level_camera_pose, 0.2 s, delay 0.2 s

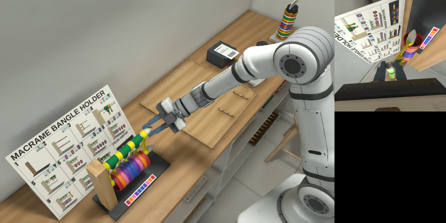R -65 784 589, -81 53 -24, 57 64 -51, 22. Base. Camera 1015, 0 76 65, 100 0 0
R484696397419553476557564449022 B500500500

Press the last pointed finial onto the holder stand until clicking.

R483696397419553476557564449036
